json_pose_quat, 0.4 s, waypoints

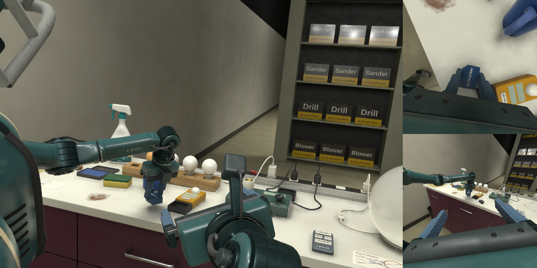R 385 -58 1162, 22 97 -11, 94 -18 28, 110. L 511 534 949, -7 31 -95, 98 22 0, 37. Camera 147 -499 1368, 44 88 -19, 90 -44 7
{"right": {"position": [0.385, -0.058, 1.162], "rotation": [0.336, -0.511, -0.543, -0.576], "gripper": 0.110}, "left": {"position": [0.511, 0.534, 0.949], "rotation": [0.125, -0.617, -0.770, -0.103], "gripper": 0.037}}

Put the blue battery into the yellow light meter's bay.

{"left": {"position": [0.511, 0.534, 0.955], "gripper": 0.000}}
